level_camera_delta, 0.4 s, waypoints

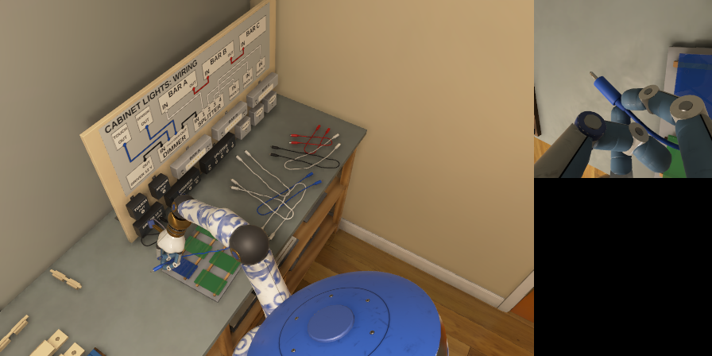R -348 1241 699, -38 88 -28, 78 47 41, 15, tips 0 28 100, 8 3 143, -10 3 144. Base. Camera 1360, 0 76 65, 100 0 0

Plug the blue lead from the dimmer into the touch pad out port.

R505475540505556492485i489499495m509499496
